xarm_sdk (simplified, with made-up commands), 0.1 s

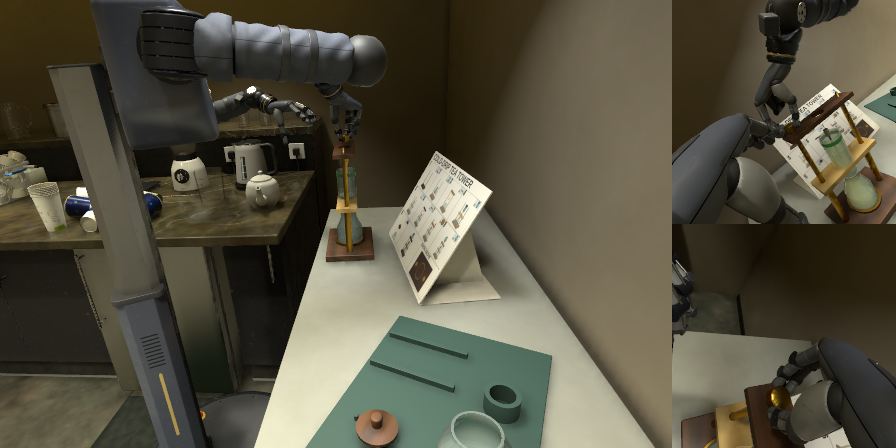R 510 115 1182, 0 1 -100, 91 42 0, 18, tips 15 29 124, 24 62 125, 6 63 124, -10 42 56, -22 42 51. L 405 256 1191, 20 -52 -83, -53 65 -54, 96, tips 15 12 123, 21 -106 124, 4 -106 125, -13 -107 122, -28 -104 102. Camera 27 -992 1383, 34 86 -37, 92 -39 -7
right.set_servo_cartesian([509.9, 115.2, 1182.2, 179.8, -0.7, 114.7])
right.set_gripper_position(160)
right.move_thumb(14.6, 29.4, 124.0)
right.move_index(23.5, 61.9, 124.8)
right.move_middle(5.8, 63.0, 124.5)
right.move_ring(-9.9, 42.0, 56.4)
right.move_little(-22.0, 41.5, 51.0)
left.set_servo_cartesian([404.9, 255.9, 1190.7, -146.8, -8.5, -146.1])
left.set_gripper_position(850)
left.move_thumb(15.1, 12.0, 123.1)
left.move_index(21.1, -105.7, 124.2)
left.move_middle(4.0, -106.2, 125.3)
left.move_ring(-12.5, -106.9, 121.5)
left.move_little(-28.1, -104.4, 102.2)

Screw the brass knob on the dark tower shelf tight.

right.set_servo_cartesian([510.1, 115.2, 1182.1, 180.2, 0.0, 91.2])
right.set_gripper_position(31)
right.move_thumb(17.9, 49.9, 117.1)
right.move_index(22.0, 52.9, 121.9)
right.move_middle(6.0, 55.2, 121.6)
right.move_ring(-10.0, 41.5, 56.9)
right.move_little(-21.5, 41.1, 51.5)
left.set_servo_cartesian([405.3, 256.5, 1190.5, -146.8, -8.5, -146.1])
